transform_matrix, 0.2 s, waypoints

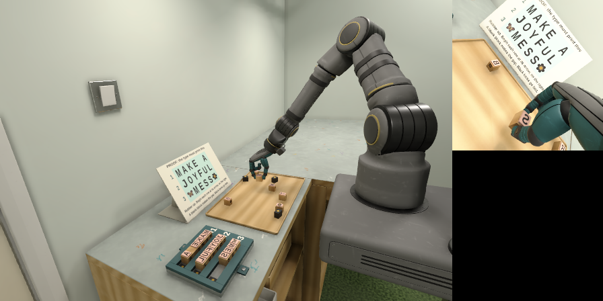R 442 -156 74, -3 -1 -100, 99 14 -3, 11, tips 13 22 104, 13 53 106, 6 37 54. Base. Camera 126 595 452, 49 -81 -31, -87 -49 -7
matrix: -0.143 0.989 -0.034 0.442 0.990 0.143 -0.007 -0.156 -0.002 -0.035 -0.999 0.074; gripper: 0.011; thumb: 0.013 0.022 0.104; index: 0.013 0.053 0.106; middle: 0.006 0.037 0.054
base: 0.000 0.000 0.000

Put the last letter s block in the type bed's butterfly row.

matrix: -0.117 0.991 -0.058 0.429 0.993 0.117 -0.007 -0.078 0.000 -0.059 -0.998 0.074; gripper: 0.000; thumb: 0.014 0.034 0.102; index: 0.015 0.042 0.102; middle: 0.006 0.037 0.053
